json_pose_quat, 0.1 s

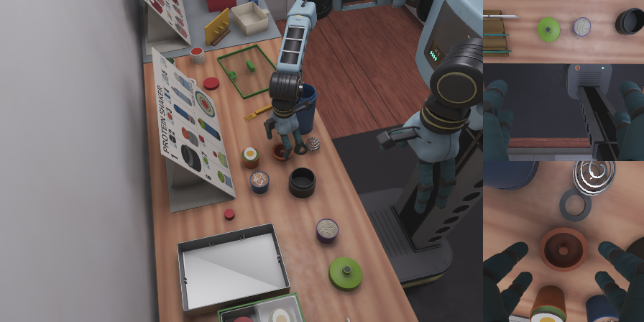R 482 -89 58, 0 0 -100, -31 95 0, 72, tips 19 -44 131, 19 44 131, -19 44 131, -19 -44 131. L 350 260 343, 0 0 -100, 0 -100 0, 112, tips 19 66 131, 19 -66 131, -19 -66 131, -19 66 131. Base. Camera 679 557 877, -6 -60 -80, -98 20 -8
{"right": {"position": [0.482, -0.089, 0.058], "rotation": [0.000, 0.155, -0.988, 0.002], "gripper": 0.072, "thumb": [0.019, -0.044, 0.131], "index": [0.019, 0.044, 0.131], "middle": [-0.019, 0.044, 0.131], "ring": [-0.019, -0.044, 0.131]}, "left": {"position": [0.350, 0.260, 0.343], "rotation": [0.001, 1.000, -0.001, 0.002], "gripper": 0.112, "thumb": [0.019, 0.066, 0.131], "index": [0.019, -0.066, 0.131], "middle": [-0.019, -0.066, 0.131], "ring": [-0.019, 0.066, 0.131]}, "base": [0.000, 0.000, 0.000]}

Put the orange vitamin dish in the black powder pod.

{"right": {"position": [0.482, -0.088, 0.056], "rotation": [0.001, 0.155, -0.988, 0.002]}, "left": {"position": [0.350, 0.260, 0.342]}}
